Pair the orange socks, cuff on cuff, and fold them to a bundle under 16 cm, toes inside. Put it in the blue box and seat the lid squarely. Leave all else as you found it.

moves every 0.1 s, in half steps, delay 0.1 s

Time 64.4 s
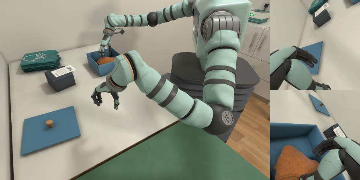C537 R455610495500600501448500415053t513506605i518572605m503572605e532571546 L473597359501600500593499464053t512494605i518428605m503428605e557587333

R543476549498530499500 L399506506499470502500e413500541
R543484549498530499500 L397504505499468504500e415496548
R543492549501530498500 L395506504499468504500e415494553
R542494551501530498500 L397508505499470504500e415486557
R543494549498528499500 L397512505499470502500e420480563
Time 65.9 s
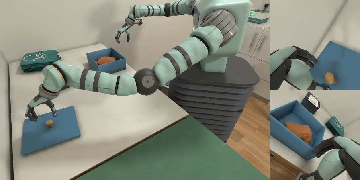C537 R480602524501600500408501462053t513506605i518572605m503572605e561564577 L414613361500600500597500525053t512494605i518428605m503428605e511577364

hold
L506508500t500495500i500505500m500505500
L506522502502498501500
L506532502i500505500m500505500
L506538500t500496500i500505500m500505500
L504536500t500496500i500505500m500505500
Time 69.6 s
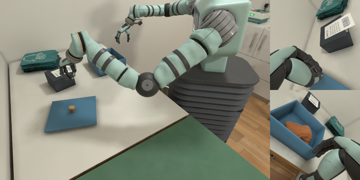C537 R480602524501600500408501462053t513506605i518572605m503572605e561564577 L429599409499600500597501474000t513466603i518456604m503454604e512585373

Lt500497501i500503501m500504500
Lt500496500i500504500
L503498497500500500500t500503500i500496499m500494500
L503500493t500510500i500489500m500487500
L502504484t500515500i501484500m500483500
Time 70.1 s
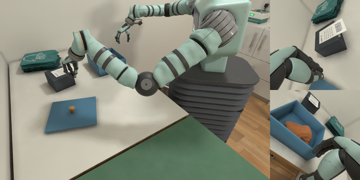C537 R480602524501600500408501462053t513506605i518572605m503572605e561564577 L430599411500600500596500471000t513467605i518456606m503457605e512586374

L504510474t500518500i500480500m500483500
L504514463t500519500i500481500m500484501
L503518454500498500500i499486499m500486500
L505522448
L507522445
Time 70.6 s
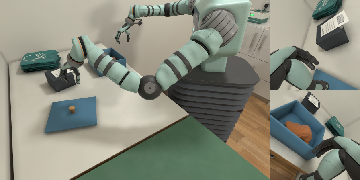C537 R480602524501600500408501462053t513506605i518572605m503572605e561564577 L430603403500600500596500472045t513489605i518431606m503433606e515587369

L505524442500498500500t500502500i500499500
L505524444
L504520450
L504518457500498500500
L503514465
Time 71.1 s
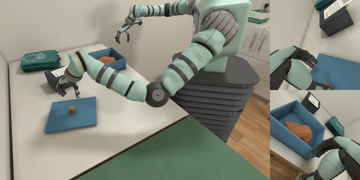C537 R480602524501600500408501462053t513506605i518572605m503572605e561564577 L431611388500600500596500473053t513494605i517428605m503428605e520589362

L503510475
L504504484
hold
hold
L502510501i500502500m500501500
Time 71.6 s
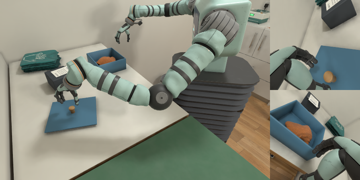C537 R480602524501600500408501462053t513506605i518572605m503572605e561564577 L431614381500600500596500473053t513494605i517428605m503428605e522589359

L501522503t500496500i500505500m500505500
L501532503i500505500
L500538500i500505500m500505500
L500534500t500496500i500505500m500505500
L502524501t500496500i500505500m500505500
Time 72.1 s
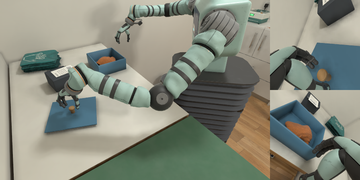C537 R480602524501600500408501462053t513506605i518572605m503572605e561564577 L431621382500600500596500473045t513490605i517433605m503433605e523591361

L504512501t500496500i500505500m500505500
Lt500496500i500505500m500505500
L503498499t500496500i500505500m500505500
Lt500495500i500505500m500505500
Lt500495500i500505500m500505500
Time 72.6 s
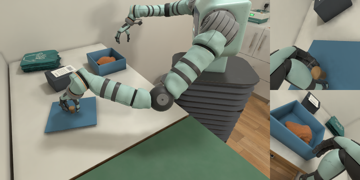C537 R480602524501600500408501462053t513506605i518572605m503572605e561564577 L431625382500600500596500473032t513485605i517440605m503440605e524593361

Lt500495500i500505500m500505500
Lt500494500i500505500m500505500
Lt500494500i500505500m500505500
Lt500494500i500505500m500505500
L502496501t500494500i500503500m500505500
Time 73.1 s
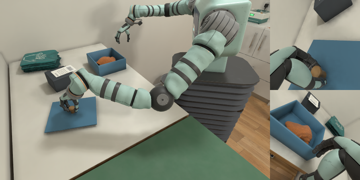C537 R480602524501600500408501462053t513506605i518572605m503572605e561564577 L431625382500600500596500473018t513478605i517447605m503447605e524593361

Lt500499500i500500499m500505500
Li500500499
Lt500493498i500505499m500501499
L502494501t501488496i500508498m500502498
L503478503t500491498i500505499m500501499
L504460506502502501500t500491498i500506499m500502499
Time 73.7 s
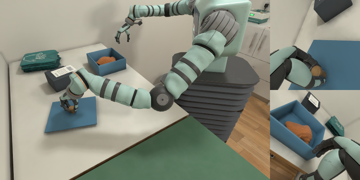C537 R480602524501600500408501462053t513506605i518572605m503572605e561564577 L431625382500600500596500474012t513475605i518449605m503451605e524593361

L505444510502504501500i499506498
L506432513500506500500i499507498
L507426520498508499500t501491497i499508497m501503498
L508428533500512500500t501490497
L512440556500518500500t501489497i500508497
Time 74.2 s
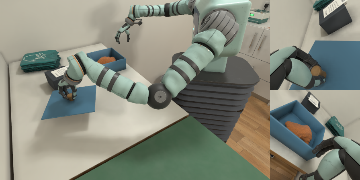C537 R480602524501600500408501462053t513506605i518572605m503572605e561564577 L432608386500600500595500468012t512475605i517449606m503451605e521588360

L518456576500524500500e478494528
L521472590500530500500e479502537
L523482601500532500500
L523488601500532500500
L523488601502532501500
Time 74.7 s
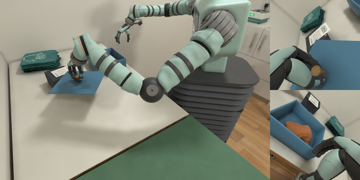C537 R480602524501600500408501462053t513506605i518572605m503572605e561564577 L437600410500600499584500445012t512474604i518449605m504451605e516587367

L525488602503532499500
L523490601501532498500
L523492601500532500500t502490498i499508498m500504499e481494561
L523494601502532501500
L524496599502532501500
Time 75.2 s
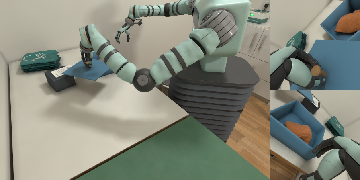C537 R480602524501600500408501462053t513506605i518572605m503572605e561564577 L442599438500600500563500422012t513474605i518449606m504451605e510586380

L524500599500532500500
L524500599500534500500
L524500599502534501500
L524500599502532501500
L524500599502532501500
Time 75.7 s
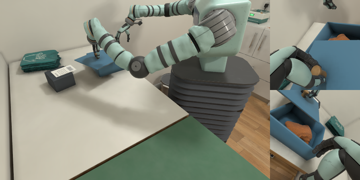C537 R480602524501600500408501462053t513506605i518572605m503572605e561564577 L448600467500600500535500406012t513474605i518449606m504451605e506582398

L522500597502530501500e491458572
L520500587500528500500e493454568
L516498564500522500500e498462559
L512498541502514501500e502474544
L506494517
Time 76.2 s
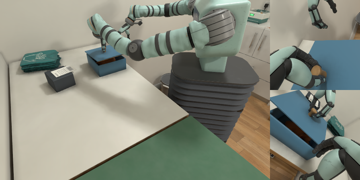C537 R480602525501600500408501462053t513506605i518572605m503572605e561564577 L453601490500600499510499400012t513474605i518449606m504451605e504572416

L504494501
hold
hold
hold
hold
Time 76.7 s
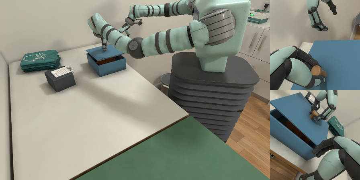C537 R480602524501600500408501462053t513506605i518572605m503572605e561564577 L453601492500600500509500400012t513474605i518449606m504451605e505570419

hold
L502496494
hold
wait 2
L504500495500502504500
L503506493502504507500
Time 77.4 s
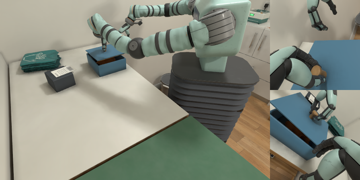C537 R480602524501600500408501462053t513506605i518572605m503572605e561564577 L453601492500600500509500400012t513474605i518449606m504451605e505570419

L503508493502502507500
L502508494500502504500
L502508494501502503500
L503508497
L504506500
